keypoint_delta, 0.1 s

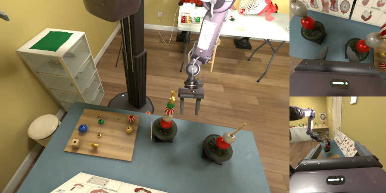R -531 213 491, 86 7 -51, -50 -10 -86, 110. L 223 588 379, -3 73 -69, -100 -1 4, 61. Base. Camera 765, 1 78 63, 100 -1 0

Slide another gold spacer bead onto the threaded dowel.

R500500500499500500499500500 L462515525484499510483500493 B500500500
